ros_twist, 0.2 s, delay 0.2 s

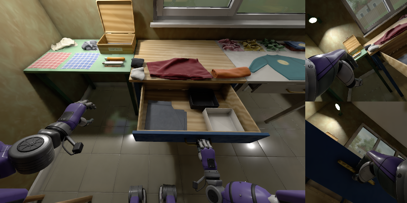R 329 -260 689, 82 0 -57, 57 0 82, 0, tips 15 40 124, 17 57 125, 4 51 122, -13 54 121. L 398 274 896, 47 0 -88, -88 0 -47, 40, tips 15 -20 124, 21 -75 125, 4 -74 125, -13 -75 121. Base. Head 0 53. Camera 164 0 1296, 61 0 -79, 0 -100 0

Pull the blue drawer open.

right_twist: {linear: {x: 0.000, y: 0.000, z: 0.000}, angular: {x: 0.00, y: 0.00, z: 0.00}}
right_gripper: {position: 0.035}
right_thumb: {thumb_x: -0.001, thumb_y: -0.017, thumb_z: -0.001}
right_index: {index_x: 0.005, index_y: 0.021, index_z: 0.000}
right_middle: {middle_x: 0.000, middle_y: 0.026, middle_z: 0.002}
right_ring: {ring_x: -0.001, ring_y: 0.024, ring_z: 0.000}
left_twist: {linear: {x: 0.000, y: 0.000, z: 0.000}, angular: {x: 0.00, y: 0.00, z: 0.00}}
left_gripper: {position: 0.040}
left_thumb: {thumb_x: 0.000, thumb_y: 0.000, thumb_z: 0.000}
left_index: {index_x: 0.000, index_y: 0.000, index_z: 0.000}
left_middle: {middle_x: 0.000, middle_y: 0.000, middle_z: 0.000}
left_ring: {ring_x: 0.000, ring_y: 0.000, ring_z: 0.000}
cmd_vel: {linear: {x: 0.000, y: 0.000}, angular: {z: 0.00}}
head: {pan: 0.00, tilt: 0.00}
